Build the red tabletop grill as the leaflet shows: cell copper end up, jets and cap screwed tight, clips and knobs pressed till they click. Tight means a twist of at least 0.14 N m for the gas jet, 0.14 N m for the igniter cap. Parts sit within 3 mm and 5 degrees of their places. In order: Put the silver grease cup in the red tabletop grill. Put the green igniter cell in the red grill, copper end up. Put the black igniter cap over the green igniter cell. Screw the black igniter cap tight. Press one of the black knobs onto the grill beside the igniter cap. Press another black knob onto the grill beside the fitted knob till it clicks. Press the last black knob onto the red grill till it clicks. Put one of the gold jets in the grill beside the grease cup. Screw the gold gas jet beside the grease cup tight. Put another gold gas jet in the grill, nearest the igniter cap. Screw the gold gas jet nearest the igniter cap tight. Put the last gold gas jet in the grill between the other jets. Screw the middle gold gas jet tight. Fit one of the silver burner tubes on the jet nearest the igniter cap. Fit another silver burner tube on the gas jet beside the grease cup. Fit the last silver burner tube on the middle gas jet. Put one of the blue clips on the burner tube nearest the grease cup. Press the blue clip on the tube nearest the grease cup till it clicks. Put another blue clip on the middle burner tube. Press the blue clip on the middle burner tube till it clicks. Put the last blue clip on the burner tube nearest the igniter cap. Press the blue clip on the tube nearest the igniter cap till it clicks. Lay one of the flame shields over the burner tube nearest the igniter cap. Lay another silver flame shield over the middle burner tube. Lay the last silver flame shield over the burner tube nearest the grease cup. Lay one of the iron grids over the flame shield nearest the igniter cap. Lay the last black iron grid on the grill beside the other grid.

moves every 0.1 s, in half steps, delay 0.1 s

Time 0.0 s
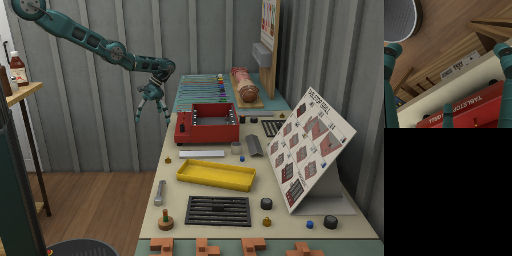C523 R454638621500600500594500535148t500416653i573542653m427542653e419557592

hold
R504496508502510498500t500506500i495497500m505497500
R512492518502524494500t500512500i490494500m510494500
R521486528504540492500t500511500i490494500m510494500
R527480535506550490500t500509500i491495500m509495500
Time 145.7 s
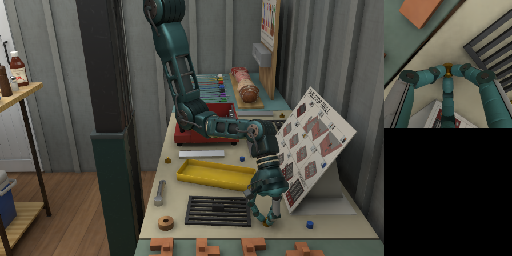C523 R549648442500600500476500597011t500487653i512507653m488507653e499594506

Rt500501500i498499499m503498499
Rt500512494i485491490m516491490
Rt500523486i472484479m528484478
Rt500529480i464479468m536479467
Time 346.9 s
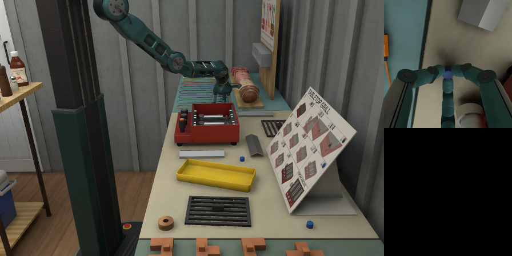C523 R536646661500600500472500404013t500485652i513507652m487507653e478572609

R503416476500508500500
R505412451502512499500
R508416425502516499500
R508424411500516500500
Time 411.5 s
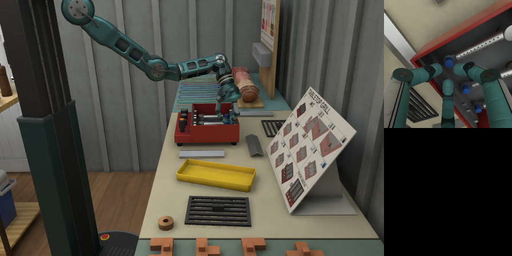C523 R537628579504600500451502587023t500480652i517510652m483510652e463570575

hold
hold
hold
R496478498500502500500t500494500i505503500m495503500
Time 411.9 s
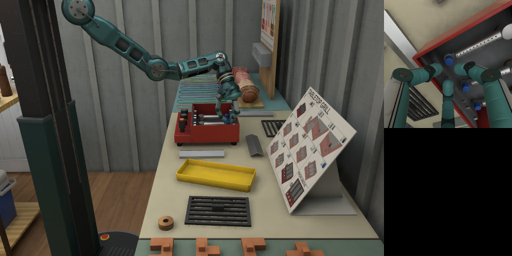C523 R537627579503600500451502587024t500480652i517510653m482510652e463570575

R492458491502508499500t500488500i510506500m490506500
R479454466503518501500t500484500i514508500m486508500
R464466437501526502500t500483500i516509500m484509500
R449482416501532502500t500482500i516509500m484509500
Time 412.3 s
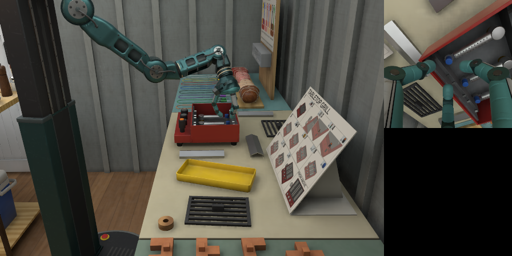C523 R534620575504600501459501591049t500466652i528516653m472516652e463572573

R437498405501534502500t500483500i515509500m485509500
R428516405501534502500t500489500
R426532416501532502500
R429554440500530504500
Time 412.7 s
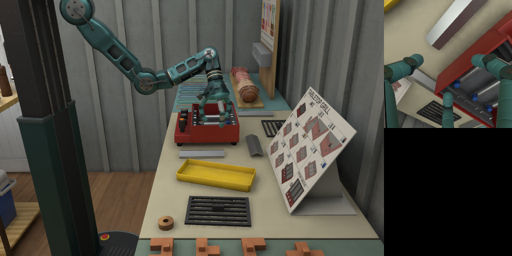C523 R521620556504600501482500598086t500448652i544525653m456526652e455580564

R435566467499526505500
R450568491499520505500
R465562505498516504500
R479552508499510503500
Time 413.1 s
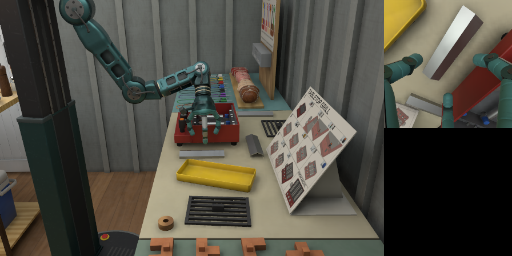C523 R508635550501600500501500600088t500447652i545526653m455526652e443588560

R491540505
R497524502
R500508500500500500500
R500500500
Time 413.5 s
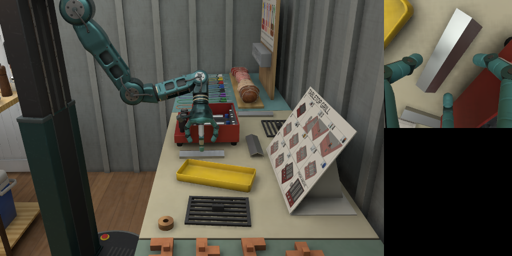C523 R506640551500600500503500600089t500447652i545526653m455526652e442589560

hold
R500504500
R501522502498502501500
R502542503
R502544503
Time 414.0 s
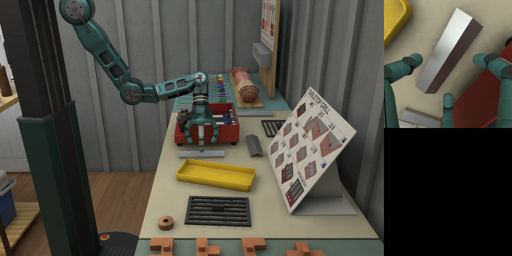C523 R506643551500600500504500600089t500447652i545526653m455526652e442589560

R501534502
R500524500
R500516500
R499510498
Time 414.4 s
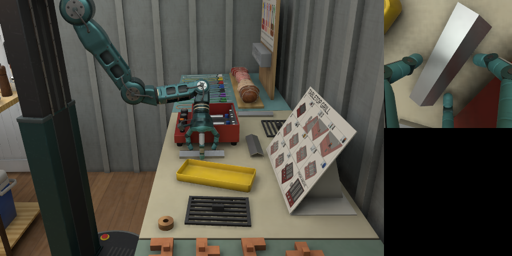C523 R507650551500600500504500600089t500447652i545526653m455526652e442588561

hold
hold
R500504500t500503500i498499500m502499500
Rt500505500i496497500m504497500
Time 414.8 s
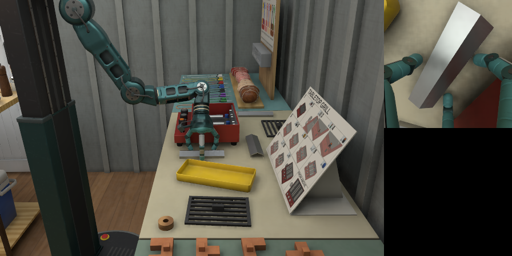C523 R507650551500600500504500600088t500448652i545526652m455526652e442588560

Rt500505500
Rt500505500
Rt500505500i496497500m505497500
Rt500505500
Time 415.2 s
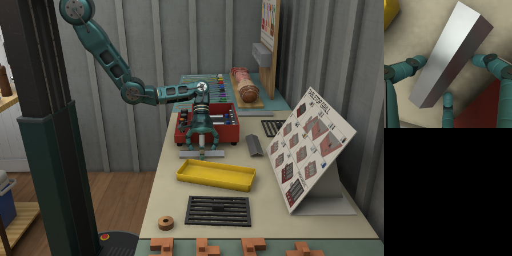C523 R507650551500600500504500600082t500453652i544525652m457525652e442588560

Rt500499500i496498500
Rt500498500i496498500m504498500
Ri496498500
Ri496498500m504498500
Ri496498500m504498500
Ri496498500
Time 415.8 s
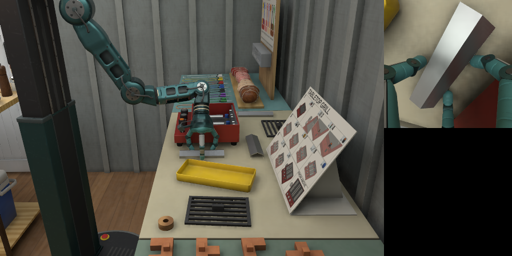C523 R507650551500600500504500600075t500454652i540523652m461522652e442588561

Ri496498500m504498500
Ri496498500
Ri496498500m504498500
Ri496498500
Ri496498500m504498500
hold
Ri496498500m504498500
Ri496498500m504498500
Rm500500501
Ri496498500
Ri496498500m499501500
Ri496498500
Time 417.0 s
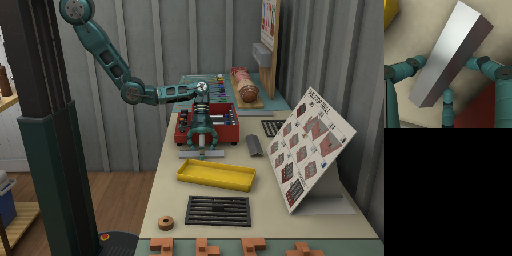C523 R507650551500600500504500600068t500453653i534520652m465520652e442588561

Ri496498500
hold
hold
Ri496498500
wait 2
Rt500504499i496498499m504498499
Rt500509499i490494497m510494498
Rt500513498i484491495m515491496
Rt500513497
